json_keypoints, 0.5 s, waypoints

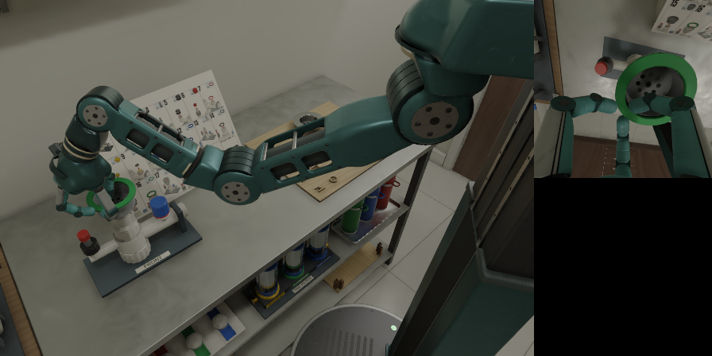R 651 130 217, 0 0 -100, -81 -59 0, 19, tips 0 -18 136, 16 9 136, -15 9 136. Base. Camera 171 529 783, 21 -70 -68, -96 -27 -2
{"arm": {"points": [651.2, 129.1, 337.2, 666.9, 141.2, 217.2, 635.3, 118.0, 217.1], "thumb": [0.0, -18.1, 135.9], "index": [15.7, 9.1, 136.1], "middle": [-15.2, 8.8, 136.1]}, "base": [0.0, 0.0, 0.000]}

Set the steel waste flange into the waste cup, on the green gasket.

{"arm": {"points": [649.1, 119.9, 348.4, 672.3, 137.1, 228.4, 626.0, 103.7, 228.3], "thumb": [0.0, -28.5, 137.3], "index": [25.3, 14.3, 136.9], "middle": [-25.0, 14.6, 137.1]}}
